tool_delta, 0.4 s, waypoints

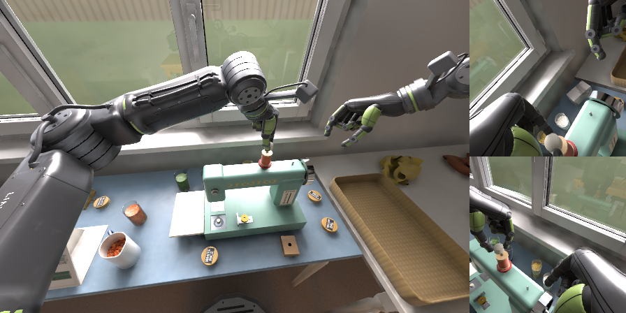R 270 253 350, -45 86 -23, -44 0 90, 23, tips 15 21 124, 15 74 126, 6 43 74, -10 40 66, -21 39 60. L 96 283 365, 13 99 -7, -40 -1 -92, 11, tips 16 -28 124, 15 -62 125, 7 -45 62, -10 -43 56, -22 -41 51. Base. Camera 636, 0 68 74, 100 0 0

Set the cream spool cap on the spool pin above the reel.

R500500500500500500500t500500500i500500500m500500500r500500500l500500500 L500500502500500500489t501489497i501509498m500500500r501501501l500500500 B500500500
